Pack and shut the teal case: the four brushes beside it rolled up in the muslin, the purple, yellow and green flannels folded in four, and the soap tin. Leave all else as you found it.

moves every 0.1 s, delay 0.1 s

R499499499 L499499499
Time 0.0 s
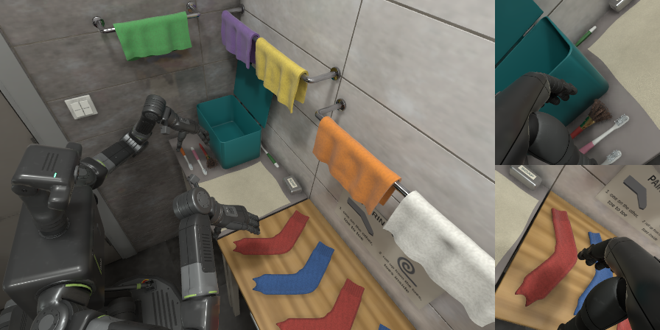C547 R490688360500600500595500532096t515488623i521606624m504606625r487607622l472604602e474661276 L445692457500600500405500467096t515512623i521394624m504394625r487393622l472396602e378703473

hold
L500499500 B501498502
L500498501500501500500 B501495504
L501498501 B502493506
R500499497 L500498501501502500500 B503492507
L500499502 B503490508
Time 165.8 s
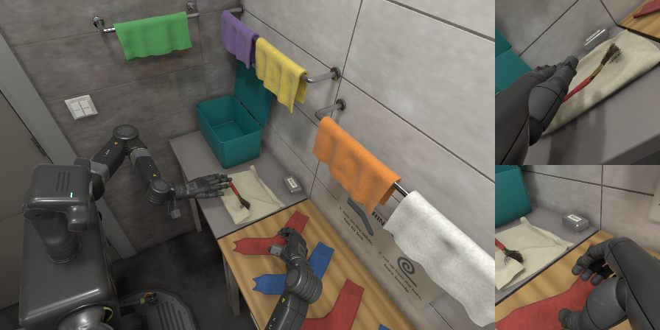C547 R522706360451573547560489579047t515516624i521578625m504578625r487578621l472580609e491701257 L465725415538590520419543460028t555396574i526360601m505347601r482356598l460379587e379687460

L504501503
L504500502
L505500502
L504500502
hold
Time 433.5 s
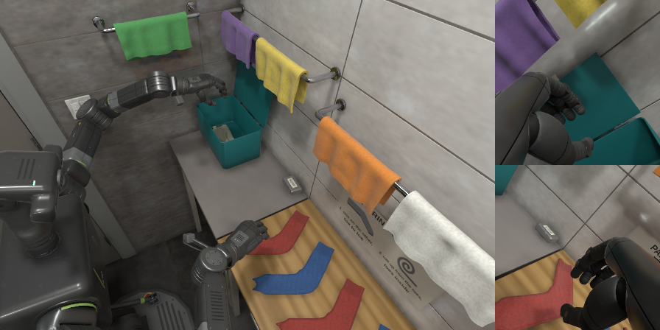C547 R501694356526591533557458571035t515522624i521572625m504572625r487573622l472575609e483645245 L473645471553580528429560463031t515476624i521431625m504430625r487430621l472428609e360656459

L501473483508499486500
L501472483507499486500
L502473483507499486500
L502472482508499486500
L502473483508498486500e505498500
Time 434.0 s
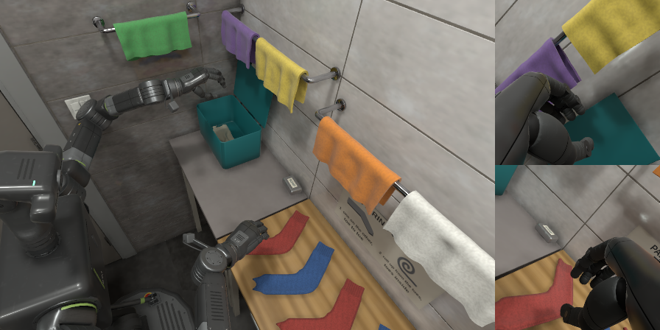C547 R501694356526591533557458571035t515522624i521572625m504572625r487573622l472575609e483645245 L475631463570560539447580471031t515476624i521431625m504430625r487430621l472428609e361657459

L502474484507498487500
L501478486506499489500
L501483489505499492500
L500491494503500495500
L500496497501500498500
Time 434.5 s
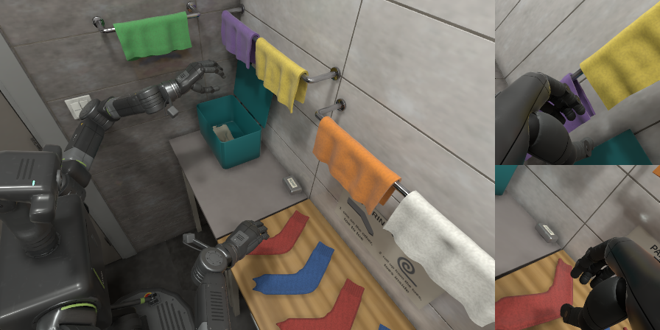C547 R501694356526591533557458571035t515522624i521572625m504572625r487573622l472575609e483645245 L476621458577544545462590478031t515476624i521431625m504430625r487430621l472428609e364657459

hold
hold
hold
R498493500502498499500
R496487502505496498500
R493479504509493497500
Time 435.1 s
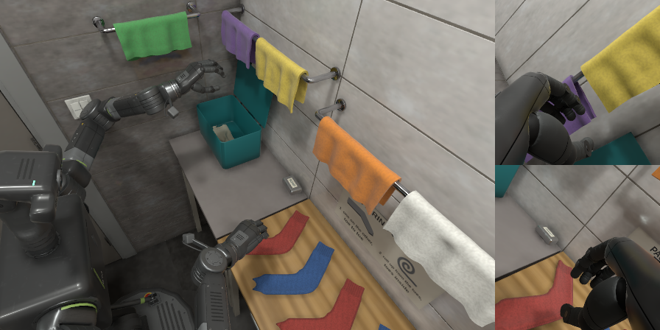C547 R501691356526589536554455571035t515522624i521572625m504572625r487573622l472575609e483645243 L476621458578544545462590478031t515476624i521431625m504430625r487430621l472428609e364657459

R491475506511491497500
R491472506512490497500
R491472506512490497500
R491472506512490496500
R491472507512490496500e500514492
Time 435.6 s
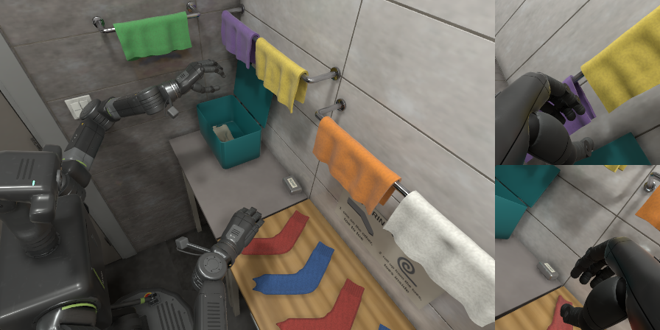C547 R496678361524579557539438568035t515522624i521572625m504572625r487573622l472575609e481649238 L476621458578544545462590478031t515476624i521431625m504430625r487430621l472428609e364657459

R491472507512490497500e501522494
R491471507512490497500e503526496
R492471507513490496500e503524498 Le498499500
R492472507513490496500e503522500
R491471507513490496500e504523505
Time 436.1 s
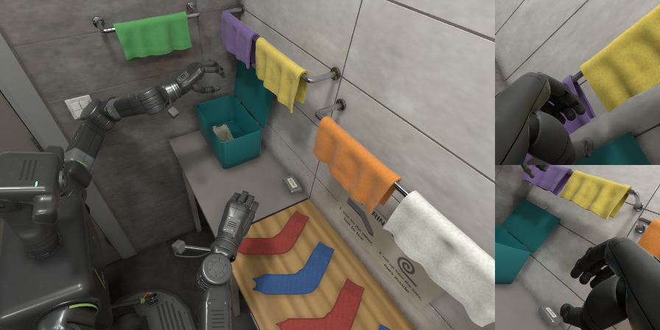C547 R492663366517563576524423559035t515522624i521572625m504572625r487573622l472575609e482659236 L476621458578544545462590478031t515476624i521431625m504430625r487430621l472428609e364656459

R491472507512490497500e505523507
R492473507512490497500e506523510
R492472508513490496500e506521512
R492473508513490496500e506519514
R492472507512490496500e506515515
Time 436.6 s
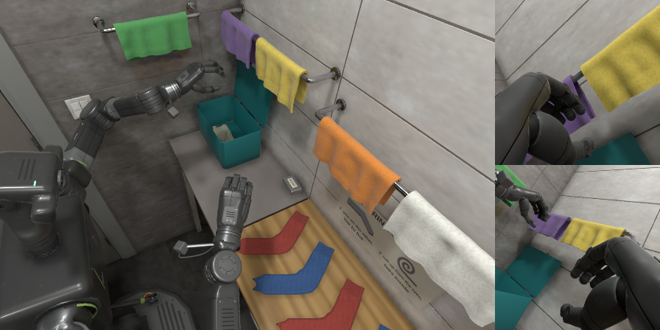C547 R488649370506545589509411545035t515522624i521572625m504572625r487573622l472575609e485669241 L476621458578544545462590478031t515476624i521431625m504430625r487430621l472428609e364656459

R491472507512490497500e507513517 L498499499
R492473507512490497500
R494477507510492497500
R495482505508494498500
R496490502
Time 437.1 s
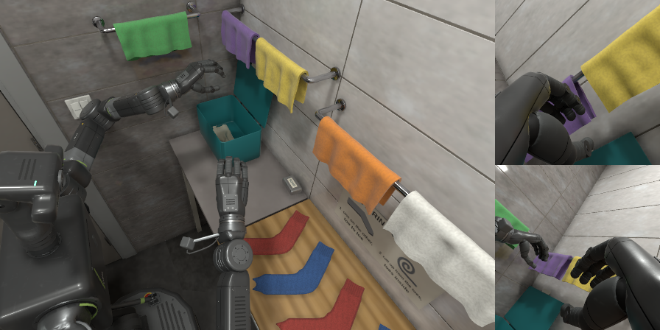C547 R484637374494529596498404529035t515522624i521572625m504572625r487573622l472575609e488672249 L476621458578544545462590478031t515476624i521431625m504430625r487430621l472428609e364657459

hold
hold
hold
hold
R499495498e499493499 L499494498e503502500
R498488498500500499500e497485498 L498487498e506501499
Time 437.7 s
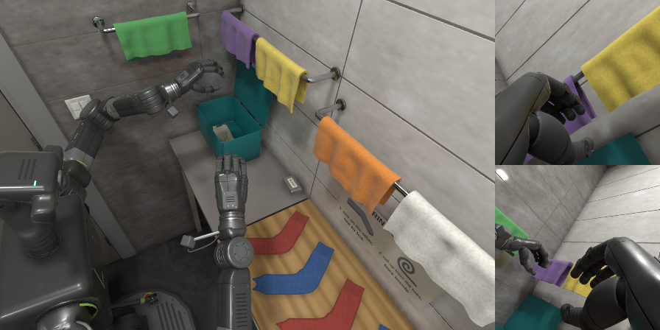C547 R484635375493528596498404528035t515522624i521572625m504572625r487573622l472575609e488672249 L476620458578544545462590478031t515476624i521431625m504430625r487430621l472428609e364657459

R497480498e495477498 L497479498e507497498
R497475498e494473499 L497474498501500499500e508492497
R499471498e495469499 L498470498e509489496
R500470499501500500500e495468499 L500470498e511488496
R500474499e496471500 L500475499e508487496
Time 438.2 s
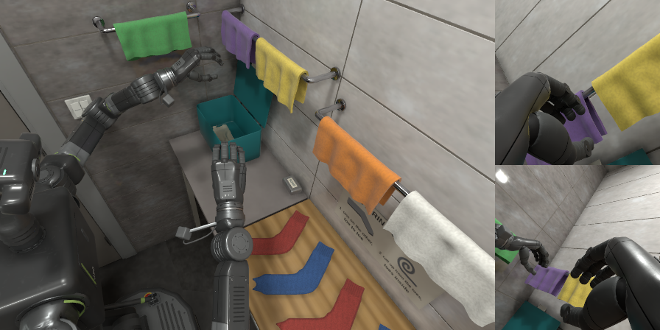C547 R483622374493527596497404527035t515522624i521572625m504572625r487573622l472575609e486658249 L475607457578543545463590479031t515476624i521431625m504430625r487430621l472428609e368653457

R500479499500500500500e496476500 L500479500e505488496
R499479499e496476500 L500478499e506487496
R499477499e496475500 L500476499e506485496
R500477499e497475500 L499476499e506485496
R500480499e497479500 L499480499e506488496
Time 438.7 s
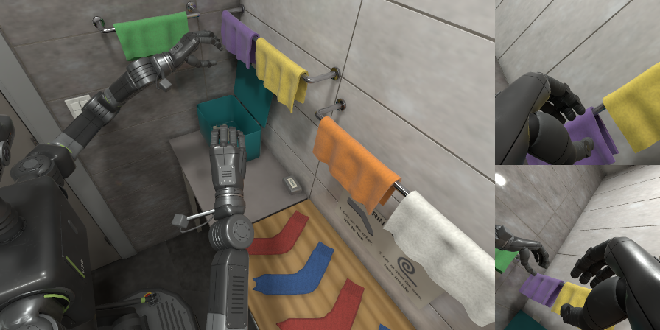C547 R483612374493527596497404527035t515522624i521572625m504572625r487573622l472575609e484645248 L475596457578543545463590478031t515476624i521431625m504430625r487430621l472428609e371646455

R500479499e497478500 L500480499e506488496
R500479499e497477500 L500479499500500500500e506486496
R500479499e498477500 L500478499e507487496
R500481499e498480500 L500480499e509490496
R500482499500500500500e499482501 L500483499e510494495
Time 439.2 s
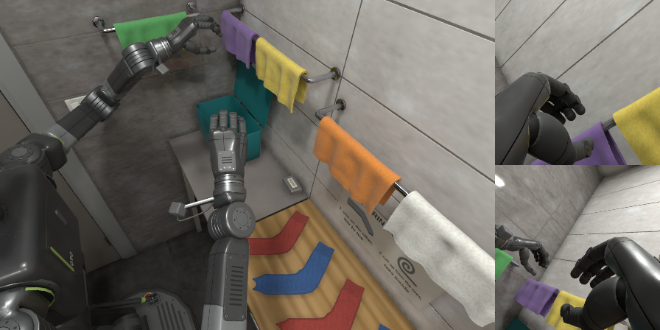C547 R484602374493527596498404527035t515522624i521572625m504572625r487573622l472575609e482634248 L476586457578543545462590478031t515476624i521431625m504430625r487430621l472428609e374640453

R500486499e499485500 L500486499e509497494
R499492499 Le509502494
R499497499
L499500499500500501500
hold
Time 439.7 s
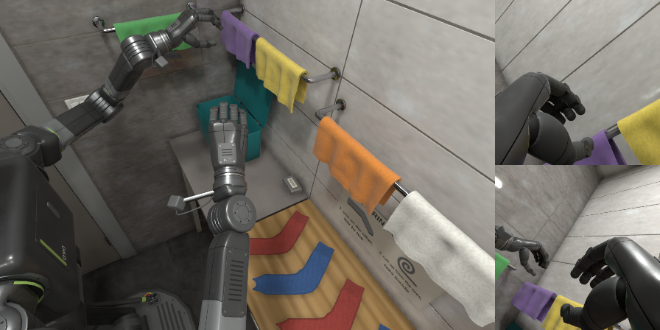C547 R484599374493527596498404527035t515522624i521572625m504572625r487573622l472575609e482631248 L476584458578544545462590478031t515476624i521431625m504430625r487430621l472428609e377640452

hold
hold
R503497504499503501500 L502498500499500500500i500499500
R507495509497506502500t500499500m500501500 L505498500499501501500t500501500m500499500r500499500l500499500
R512493515495509502500 L509499501499502503500
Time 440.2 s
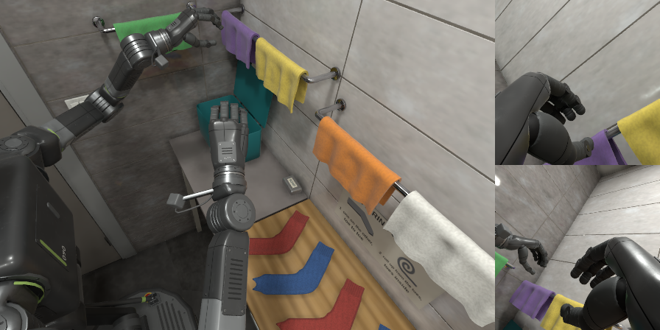C547 R485598376496529596500404529036t515522624i521572625m504572625r487573622l472575609e482631250 L477583458578545544461589477031t515476624i521430625m504430625r487430621l472428609e378639451

R516491519494512502500i500501500r500501500l500501500 L511499502498503504500i500499500l500498500
R517491522493514503500t500499500 L512498502498503504500
R517491522493514503500e506502531 L512499502498503504500t500501500i500499500m500499500r500499500
R517490522493514503500e505500532 L512499502498503504500i500499500
R517491522493514503500t500499500i500501500m500501500l500501500e504496533 L512499502498503504500t500502500i500498500m500498500r500498500l500499500
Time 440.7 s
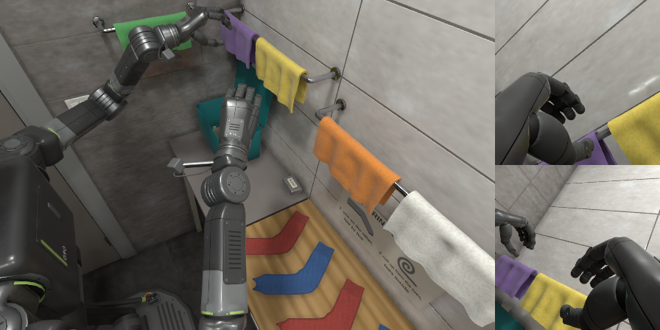C547 R495595387515541590513409539037t515521624i521573625m504573625r487574622l472575609e485630263 L484584459576552539453585477034t514477624i521429625m504428625r487428621l472426609e383636450

R517489522494515503500e502490533 L512497501498503504500
R518492522493515503500t500499500r500501500e501487533 L513499501498503505500t501502500l500498500
R518489522493514502500 L513497501498503504500
R518492523493514503500t500499500m500501500l500501500 L513500501498503504500i500499500m500499500r500499500
R517489522494514502500 L512497501499503504500
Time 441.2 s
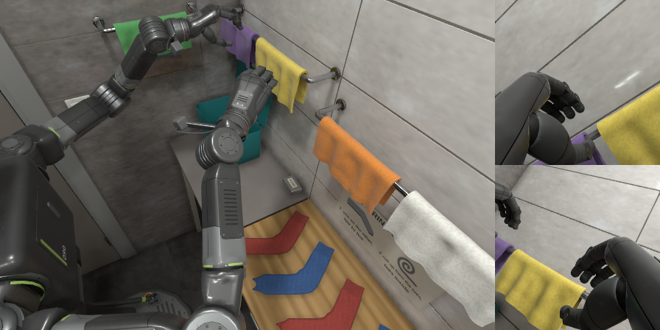C547 R505591399533553578528415545039t515520624i521574625m504574625r487575622l472576609e486622279 L491584460574559533446581476038t515479624i521427625m504427625r487426622l472424609e388632449

R517491522493515503500t500499500i500501500r500501500 L512498502499503504500t500501500i500499500m500499500r500499500l500499500
R518491523493515503500 L513498501498503504500r500499500
R518490523493514502500t500499500i500501500m500501500l500501500 L513499501498503504500t500502500i500499500m500498500r500498500l500498500
R518491523493514502500 L513499501498503504500i500499500m500499500
R519491523493514503500t500499500i500501500r500501500e480472540 L513499501498503504500t500502500i500498500m500498500
